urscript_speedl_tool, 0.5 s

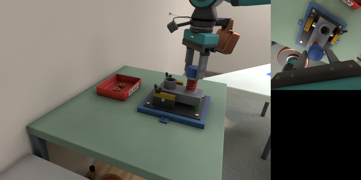R 190 205 581, 0 100 0, -28 0 96, 59. Camera 1190, 2 43 90, 100 -4 0

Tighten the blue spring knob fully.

speedl(in_tool([-0.001, -0.001, -0.172, -0.02, 0.00, 0.00]), a=5)
rq_move(1)
